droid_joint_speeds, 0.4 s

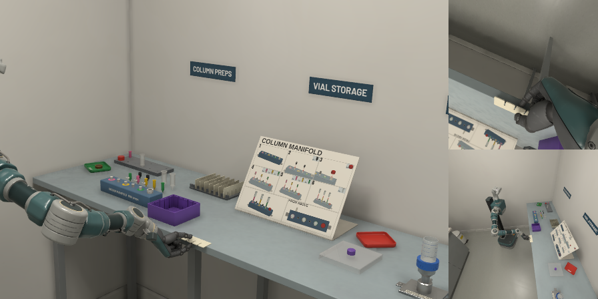R joints 61 64 -86 101 -160 38 72, 650 -302 842, 100 2 0, 0 0 -100, 7, tips 15 31 124, 16 62 125, 6 44 74, -10 40 66, -22 39 59. Torso joints 634. Base. Camera -121 -1836 1633, 49 83 -27, 87 -50 3

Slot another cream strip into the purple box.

[0.00, 0.01, 0.00, 0.01, 0.00, 0.00, 0.00, 0.92, 0.000, 0.000, 0.000, 0.000, 0.000, 0.000, 0.000, 0.000, 0.000, 0.000, 0.000, 0.000, 0.000, 0.000, 0.000, 0.000, 0.000, 0.000, 0.000]
